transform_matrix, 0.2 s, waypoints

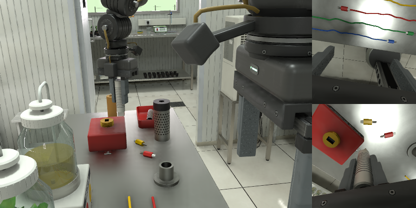R 617 -180 1054, -1 1 -100, -86 51 1, 25. L 435 413 1160, 0 0 -100, 0 -100 0, 110. Base. Camera 559 657 1323, -6 -94 -33, -100 7 -2
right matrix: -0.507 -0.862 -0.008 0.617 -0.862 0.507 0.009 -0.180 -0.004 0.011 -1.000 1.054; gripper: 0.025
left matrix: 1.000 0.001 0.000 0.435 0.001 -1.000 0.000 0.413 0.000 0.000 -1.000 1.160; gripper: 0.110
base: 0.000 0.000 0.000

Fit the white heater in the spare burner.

right matrix: -0.617 -0.787 -0.002 0.648 -0.787 0.617 0.000 -0.224 0.001 0.002 -1.000 1.046; gripper: 0.020
left matrix: 1.000 0.000 0.000 0.435 0.000 -1.000 0.000 0.414 0.000 0.000 -1.000 1.160
